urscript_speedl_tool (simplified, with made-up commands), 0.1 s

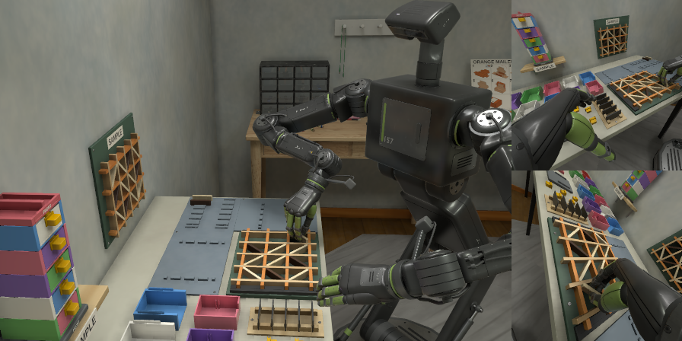R 115 691 1177, -8 100 -1, -75 -7 -66, 3, tips 15 37 124, 23 55 126, 6 55 125, -10 35 62, -21 40 53. L 181 586 766, -3 85 53, 97 16 -20, 96, tips 15 12 123, 21 -106 124, 4 -106 125, -13 -107 122, -28 -104 102. Base. Camera 731, -1 38 92, 100 2 0

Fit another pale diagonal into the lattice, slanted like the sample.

right: speedl(in_tool([-0.003, -0.004, 0.021, -0.01, 0.08, 0.00]), a=5)
right: rq_move(255)
right: set_thumb([0.000, 0.000, 0.000])
right: set_index([0.000, 0.000, 0.000])
right: set_middle([0.000, 0.000, 0.000])
right: set_ring([0.000, 0.000, 0.000])
right: set_little([0.000, 0.000, 0.000])
left: speedl(in_tool([0.000, 0.000, 0.000, 0.00, 0.00, 0.00]), a=5)
left: rq_move(0)
left: set_thumb([0.000, 0.000, 0.000])
left: set_index([0.000, 0.000, 0.000])
left: set_middle([0.000, 0.000, 0.000])
left: set_ring([0.000, 0.000, 0.000])
left: set_little([0.000, 0.000, 0.000])
set_base([0.000, 0.000, 0.00])
